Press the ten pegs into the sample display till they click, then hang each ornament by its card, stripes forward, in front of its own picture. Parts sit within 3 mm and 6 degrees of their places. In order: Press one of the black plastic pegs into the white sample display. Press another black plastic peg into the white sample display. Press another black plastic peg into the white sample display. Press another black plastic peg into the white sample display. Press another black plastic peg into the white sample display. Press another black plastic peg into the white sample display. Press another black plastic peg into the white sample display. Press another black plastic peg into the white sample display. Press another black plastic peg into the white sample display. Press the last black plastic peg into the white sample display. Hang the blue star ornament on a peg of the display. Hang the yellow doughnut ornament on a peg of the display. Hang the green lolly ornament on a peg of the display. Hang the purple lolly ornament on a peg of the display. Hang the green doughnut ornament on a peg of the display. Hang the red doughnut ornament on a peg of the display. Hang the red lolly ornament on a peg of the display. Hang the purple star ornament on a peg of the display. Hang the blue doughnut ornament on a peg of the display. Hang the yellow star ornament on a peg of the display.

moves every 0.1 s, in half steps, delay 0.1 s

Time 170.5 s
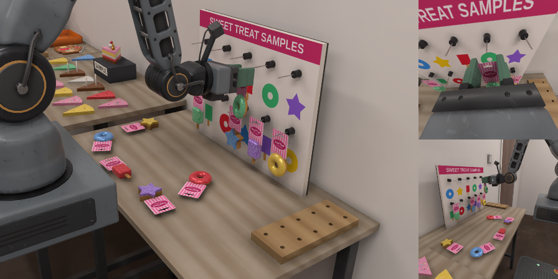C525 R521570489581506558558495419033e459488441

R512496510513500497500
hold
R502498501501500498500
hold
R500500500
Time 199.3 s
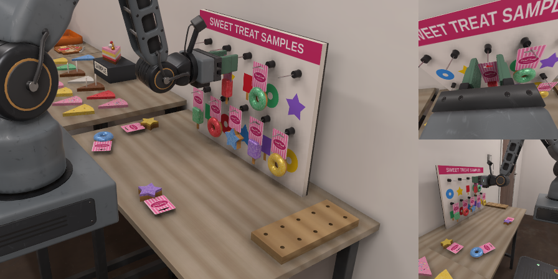C525 R512568509581499558558501419033e453491452

R509500508
R514500509
R517500511
R517500511
R514500511
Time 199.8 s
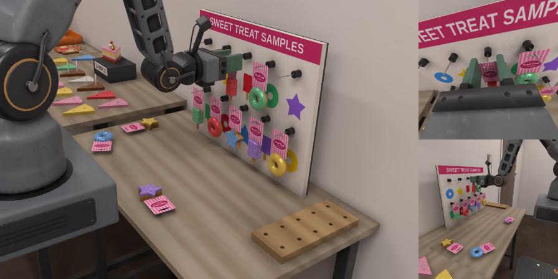C525 R516568511581499558558500419033e454492453

R511500509
R508500506
hold
hold
hold
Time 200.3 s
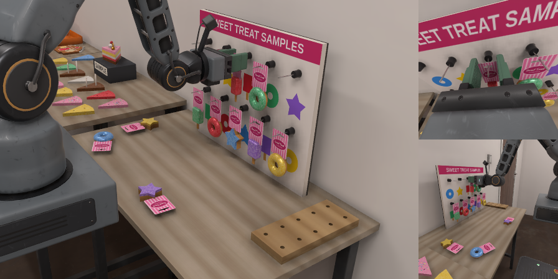C525 R518568513581500558558500419033e455493453

hold
R501502498500500500529
hold
hold
hold
hold
